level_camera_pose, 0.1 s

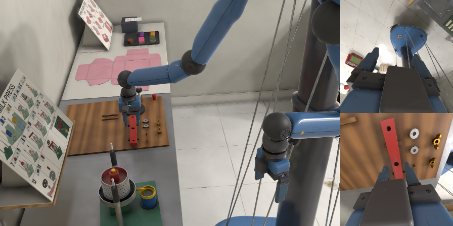R -225 1046 1465, 0 100 0, 100 0 10, 46. L 252 870 859, 0 100 0, -39 0 92, 94. Base. Camera 1115, -3 57 82, 100 5 0
R444762616500600500600500510046 L563718465500600500461500592094 B500500500

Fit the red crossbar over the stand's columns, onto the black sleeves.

R444762616500600500600500510045
